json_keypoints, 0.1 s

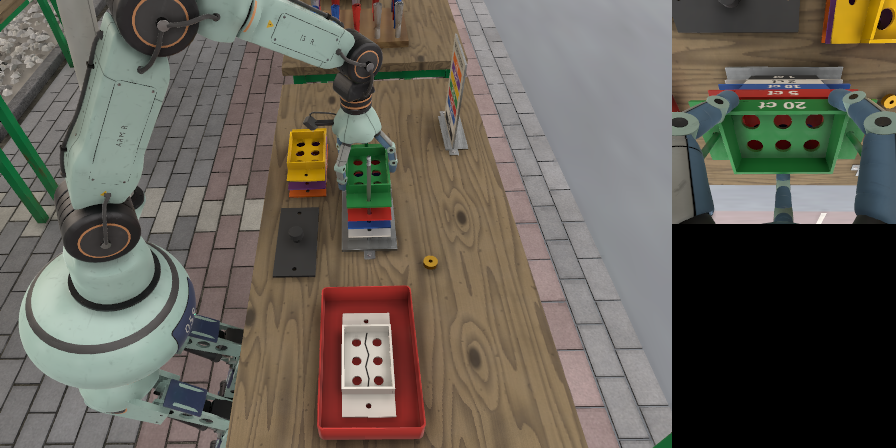R 406 220 146, 0 -1 -100, 50 86 -1, 110, tips 0 -59 147, 52 28 148, -62 34 147. Base. Camera 406 -568 823, -5 68 -73, 100 1 -5
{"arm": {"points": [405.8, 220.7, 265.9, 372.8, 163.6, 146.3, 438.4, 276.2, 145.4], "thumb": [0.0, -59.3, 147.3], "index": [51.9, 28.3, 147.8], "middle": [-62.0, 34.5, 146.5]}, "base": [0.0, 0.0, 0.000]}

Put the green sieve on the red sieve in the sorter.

{"arm": {"points": [405.2, 220.9, 255.1, 376.6, 170.9, 135.3, 434.2, 269.5, 134.9], "thumb": [-1.0, -53.0, 147.4], "index": [42.8, 25.0, 148.3], "middle": [-43.6, 24.9, 148.5]}, "base": [0.2, 0.0, 0.000]}
